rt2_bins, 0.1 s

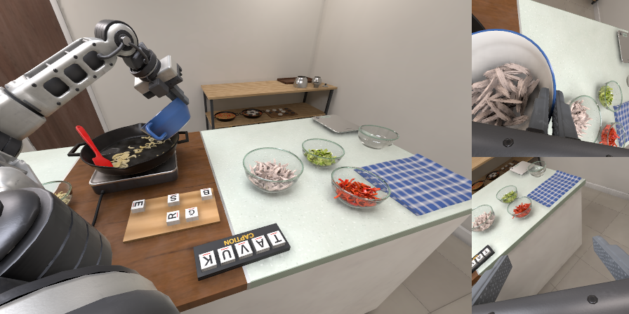R 277 -279 347, 75 33 -57, 38 -92 -4, 110. L 407 553 265, 65 7 -75, 57 -71 42, 7. Base. Head 43 33. Camera 106 61 429, 61 57 -54, 68 -73 0

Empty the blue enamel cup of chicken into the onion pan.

0 128 128 128 128 128 128 0 121 137 132 112 116 128 255 128 128 128 128 128
